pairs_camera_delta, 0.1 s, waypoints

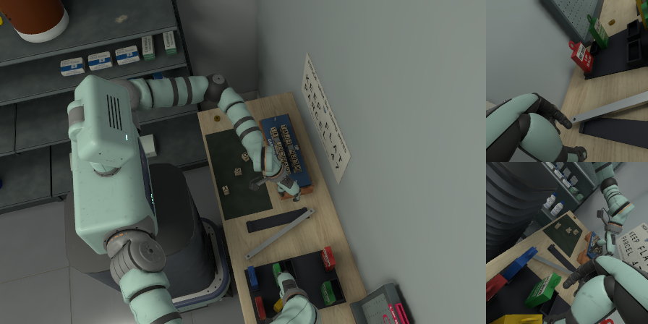R 115 356 1119, 4 45 89, -16 -88 45, 29, tips 13 9 105, 13 65 106, 5 36 63. L 151 116 1311, 4 45 89, -90 -37 23, 18, tips 12 -18 104, 13 -61 106, 6 -36 63. Base. Camera 1321, -4 -45 -89

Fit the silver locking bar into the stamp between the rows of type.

R: position x=+0 y=+0 z=+0 rotation rx=+0.2 ry=+0.2 rz=+0.4 grip=-7 thumb thumb_x=+0 thumb_y=+2 thumb_z=+0 index index_x=+0 index_y=-3 index_z=+0 middle middle_x=+0 middle_y=+0 middle_z=+0 | L: position x=-16 y=+77 z=+4 rotation rx=+0.9 ry=+9.1 rz=+18.1 grip=+1 thumb thumb_x=+0 thumb_y=+0 thumb_z=+0 index index_x=+0 index_y=+1 index_z=+0 middle middle_x=+0 middle_y=+0 middle_z=+0 | base forward=+0 left=+1 turn_left=+0.0
